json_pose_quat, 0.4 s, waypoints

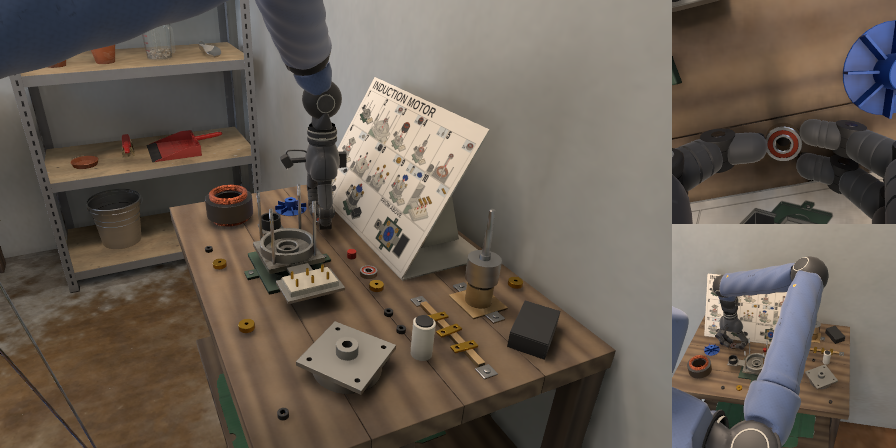R 776 94 8, -1 -1 -100, 18 98 -1, 24, tips 0 -25 159, 15 22 160, -15 22 160. Base. Camera 481 -881 542, 28 84 -47, 95 -31 0
{"arm": {"position": [0.776, 0.094, 0.008], "rotation": [0.003, -0.092, -0.996, 0.003], "gripper": 0.024, "thumb": [0.000, -0.025, 0.159], "index": [0.015, 0.022, 0.160], "middle": [-0.015, 0.022, 0.160]}, "base": [0.000, 0.000, 0.000]}

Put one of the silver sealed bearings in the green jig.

{"arm": {"position": [0.776, 0.094, 0.009], "rotation": [0.003, -0.091, -0.996, 0.003], "gripper": 0.006, "thumb": [0.000, -0.023, 0.158], "index": [0.015, 0.017, 0.159], "middle": [-0.015, 0.018, 0.159]}}
